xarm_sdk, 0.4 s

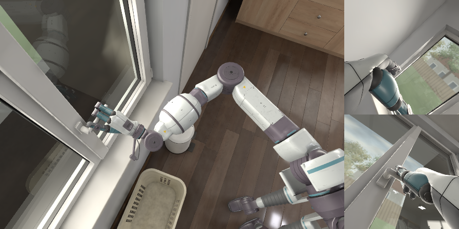R 795 -689 1227, 70 -70 -17, 11 -13 99, 0, tips 83 120 96, 32 78 115, 7 75 117. L 653 93 1483, 32 -94 -14, -95 -31 -7, 119, tips 21 14 152, 30 -130 154, 6 -130 154. Camera 660 -252 2005, -18 -39 -90, -94 35 4
right.set_servo_cartesian([795.5, -688.9, 1227.4, 99.6, -0.7, 45.0])
right.set_gripper_position(0)
right.move_thumb(83.3, 119.5, 95.9)
right.move_index(32.1, 78.0, 114.7)
right.move_middle(7.1, 74.9, 117.2)
left.set_servo_cartesian([652.6, 93.1, 1483.2, -152.7, -80.7, -98.8])
left.set_gripper_position(850)
left.move_thumb(21.4, 13.6, 151.9)
left.move_index(29.9, -129.6, 153.6)
left.move_middle(5.8, -130.1, 154.5)

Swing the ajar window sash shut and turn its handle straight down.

right.set_servo_cartesian([808.6, -681.0, 1202.6, 100.4, -16.5, 45.1])
right.move_thumb(83.2, 118.3, 98.1)
right.move_index(32.1, 76.9, 113.8)
right.move_middle(7.1, 74.8, 117.0)
left.set_servo_cartesian([654.7, 92.1, 1482.3, -153.3, -80.7, -98.2])
